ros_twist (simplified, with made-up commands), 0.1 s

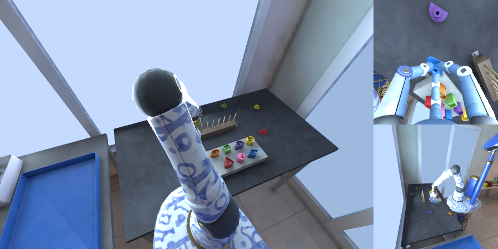R 400 -106 114, 1 1 -100, 33 -94 0, 11, tips 0 -14 146, 11 6 146, -12 7 145. Base. Camera 10 116 802, 59 -30 -75, -45 -89 0

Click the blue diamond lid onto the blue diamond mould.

twist: {linear: {x: -0.128, y: -0.229, z: 0.060}, angular: {x: -0.01, y: 0.00, z: 0.07}}
gripper: {position: 0.000}
thumb: {thumb_x: 0.000, thumb_y: 0.000, thumb_z: 0.000}
index: {index_x: 0.000, index_y: 0.000, index_z: 0.000}
middle: {middle_x: 0.000, middle_y: 0.000, middle_z: 0.000}
cmd_vel: {linear: {x: 0.000, y: 0.000}, angular: {z: 0.00}}
